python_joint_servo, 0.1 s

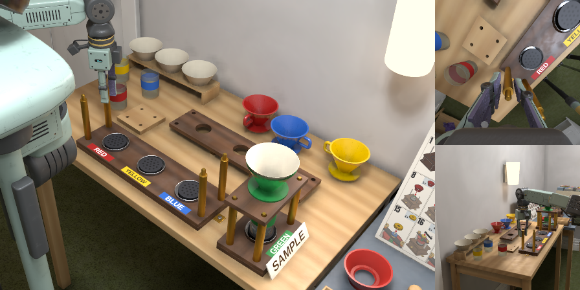R joints -98 111 73 124 64 91 -157, 542 181 135, 0 0 -100, -80 -61 0, 26. Torso joints 603. Base. Camera -180 -765 906, 62 48 -62, 65 -76 6
arm.servo_j([-1.704, 1.935, 1.282, 2.172, 1.111, 1.589, -2.748])
arm.gripper.move(0.026)
torso.move(0.603)
base.move(0.000, 0.000, 0.000)

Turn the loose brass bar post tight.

arm.servo_j([-1.707, 1.945, 1.288, 2.173, 1.106, 1.578, -2.873])
